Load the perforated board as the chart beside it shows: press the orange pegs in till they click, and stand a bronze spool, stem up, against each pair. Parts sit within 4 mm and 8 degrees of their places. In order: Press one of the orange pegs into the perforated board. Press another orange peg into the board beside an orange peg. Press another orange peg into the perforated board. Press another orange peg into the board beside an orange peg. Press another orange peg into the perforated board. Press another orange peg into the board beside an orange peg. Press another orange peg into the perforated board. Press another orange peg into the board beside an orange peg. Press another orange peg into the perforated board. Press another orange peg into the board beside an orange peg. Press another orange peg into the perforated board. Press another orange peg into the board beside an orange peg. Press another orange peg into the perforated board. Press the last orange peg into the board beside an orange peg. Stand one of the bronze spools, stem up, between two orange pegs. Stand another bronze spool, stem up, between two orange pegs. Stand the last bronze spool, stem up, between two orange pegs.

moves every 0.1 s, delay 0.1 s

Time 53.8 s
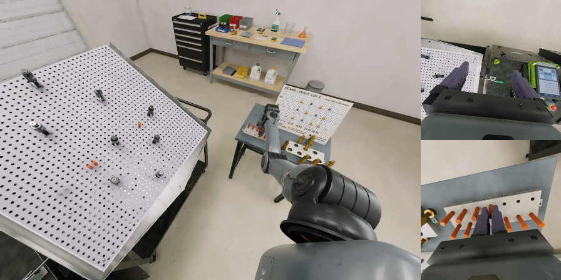C553 R589692410500600500413500549010e570636322 L421571201501600501450501413094e458501134 E440552

hold
R500495500
R499489500
R495487501
R489489501501500501500
R477488501501500502500
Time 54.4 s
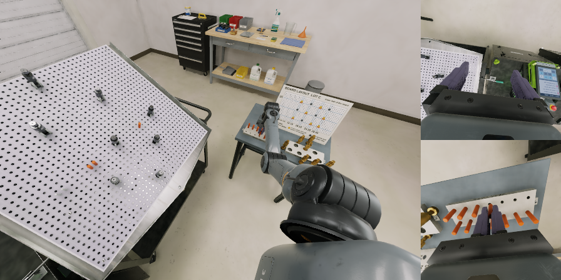C553 R587687411499600501413499549010e569637322 L421571201501600501450501413094e458501134 E440552

R465487502502500504500
R453483502503501505500
R445479502504501505500
R441476501504500505500
R441474499504500505500
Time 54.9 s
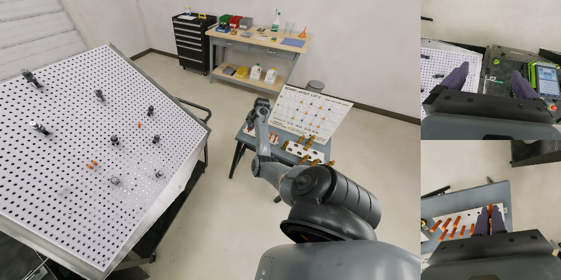C553 R557675411490599508414488550010e557639319 L421571201501600500450501413094e458501134 E440552

R442472498505500506500
R442472496505501506500e470502492
R442472494505501506500
R443472492505500506500
R443471490504500506500
